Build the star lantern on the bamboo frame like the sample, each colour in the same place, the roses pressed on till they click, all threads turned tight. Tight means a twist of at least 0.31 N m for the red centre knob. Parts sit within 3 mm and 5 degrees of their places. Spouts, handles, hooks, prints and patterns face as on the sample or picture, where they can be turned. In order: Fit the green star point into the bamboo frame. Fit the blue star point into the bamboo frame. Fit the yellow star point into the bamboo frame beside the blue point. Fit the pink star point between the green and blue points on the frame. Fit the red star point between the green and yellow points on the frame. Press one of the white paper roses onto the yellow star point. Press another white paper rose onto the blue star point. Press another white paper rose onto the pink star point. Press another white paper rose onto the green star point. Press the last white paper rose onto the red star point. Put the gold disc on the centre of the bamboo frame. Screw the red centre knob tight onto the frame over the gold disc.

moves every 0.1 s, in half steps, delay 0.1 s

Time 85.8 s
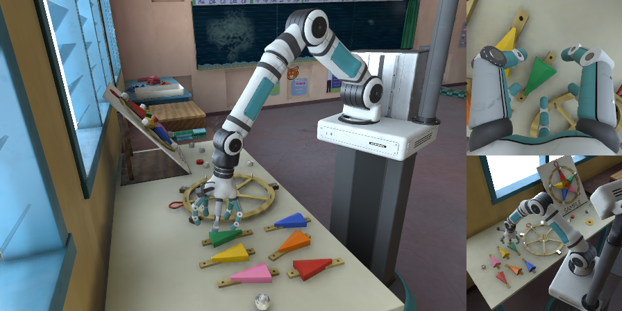C521 R479631452480597489498511599095t500445647i553483647m533545647r467544647l448483647e553497496

hold
hold
R502510502505502492500t500502500i498500500m499499500r501499500l502501500
R500522502510502483500t500505500i495501500m497496500r503496500l505502500
R498534500512500479500t500509500i492502500m495493500r505493500l508503500
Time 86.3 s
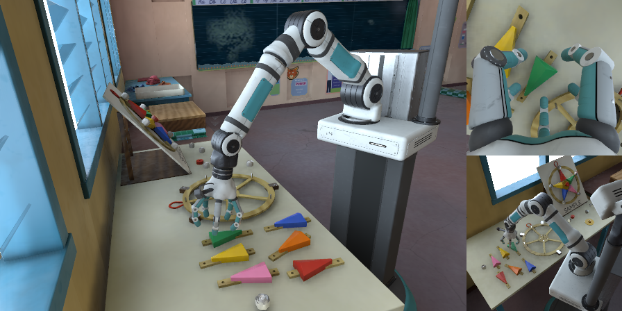C521 R479633452484598491499509600094t500445647i552483647m532545647r467544647l448483647e552498496

R498538502512500481500t500511500i490503500m493491500r507491500l510503500
R500538502510500485500t500511500i489504500m493490500r507490500l511504500
R502532502505500490500t500505500i496502500m497496500r503497500l504501500
R502524502503500494500t500502499i498501499m499498499r502498499l503501499
R500514502t500502500i498500500m499499500r502498500l502501500
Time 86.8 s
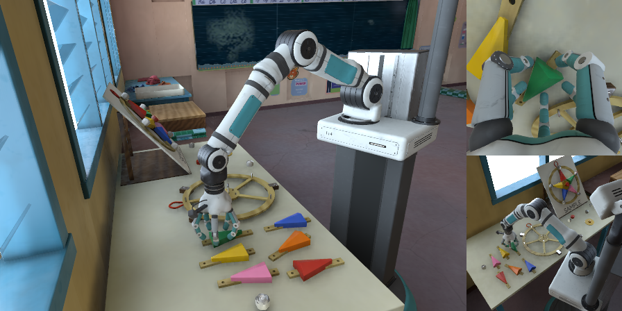C521 R479643452499600499500501600068t500458647i541487647m525534647r475534647l460487647e545510492

R500506502t500504500i495501500m497496500r503496500l505502500
R502504502t500504500
Rt500501500i499501500m500499500r501498500l502501500
Rr500499499l500500499
hold
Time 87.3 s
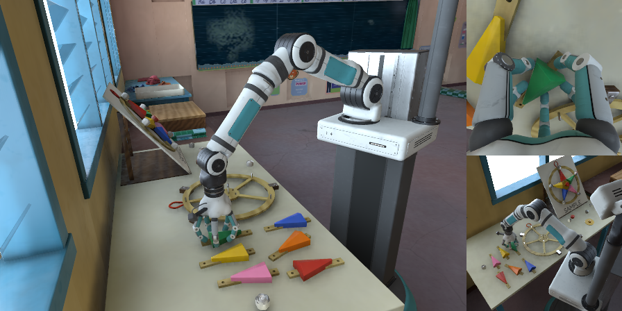C521 R479644453499600500500500600062t500462647i537488647m523532647r477532647l463488647e544512491

Rt500501500i498501500m499498500r501498500l502501500
Rm498498500r501497500
Ri497501500l503502500
hold
Ri499500500r500497499
